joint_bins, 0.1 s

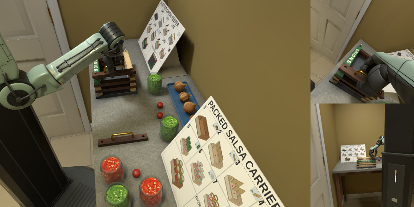R joints -58 -4 116 34 -95 -61, 174 377 134, 0 1 -100, -59 81 0, 20, tips 19 37 148, 31 76 149, 8 76 149, -13 52 68. Torso joints 828. Base. Camera 674 -303 711, -28 68 -68, 91 40 2

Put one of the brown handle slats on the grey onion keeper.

128 128 127 128 128 126 10 128 128 128 128 128 128 128 128 128 128 128 128 128 128 128 128
